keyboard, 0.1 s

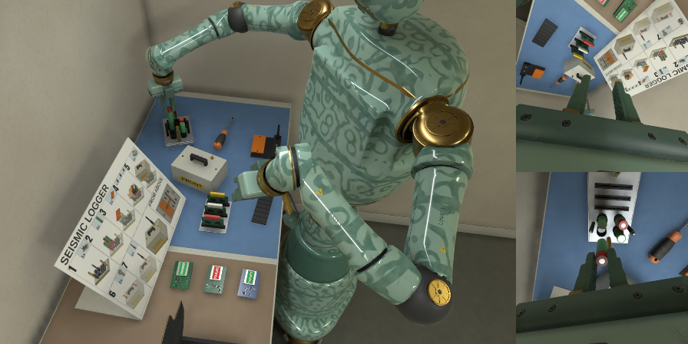R -281 877 1061, 0 100 -1, 86 0 50, 17. L 3 649 500, -40 85 35, -89 -26 -38, 34. Base. Camera 1040, 4 75 66, 100 -5 0

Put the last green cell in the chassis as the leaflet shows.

R> f6 w1 x6
